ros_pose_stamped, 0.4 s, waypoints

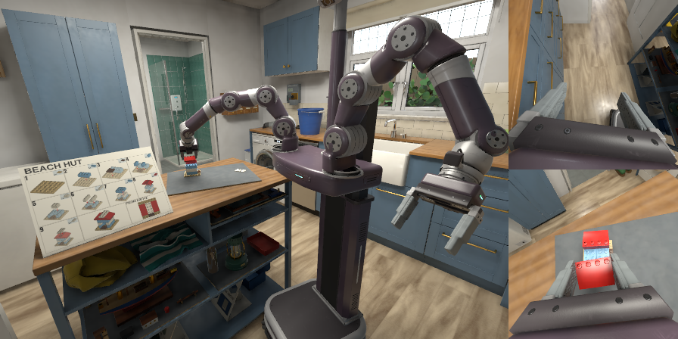R 448 -598 136, -6 -64 -77, -100 9 0, 62. L 156 515 183, 67 3 -74, 1 -100 -3, 94. Base. Camera 623 759 464, -37 -88 -31, -91 40 -4
right_pose: {position: {x: 0.4476, y: -0.5979, z: 0.1360}, orientation: {x: 0.633, y: -0.694, z: 0.232, w: 0.251}}
right_gripper: {position: 0.0624}
left_pose: {position: {x: 0.1561, y: 0.5148, z: 0.1826}, orientation: {x: -0.933, y: 0.002, z: -0.358, w: 0.016}}
left_gripper: {position: 0.0940}
base: {forward: 0.0000, left: 0.0000, turn_left: 0.000}

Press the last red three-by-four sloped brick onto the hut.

right_pose: {position: {x: 0.4438, y: -0.6120, z: 0.1259}, orientation: {x: 0.587, y: -0.733, z: 0.215, w: 0.267}}
right_gripper: {position: 0.0514}
left_pose: {position: {x: 0.1564, y: 0.5145, z: 0.1826}, orientation: {x: -0.933, y: 0.002, z: -0.358, w: 0.016}}
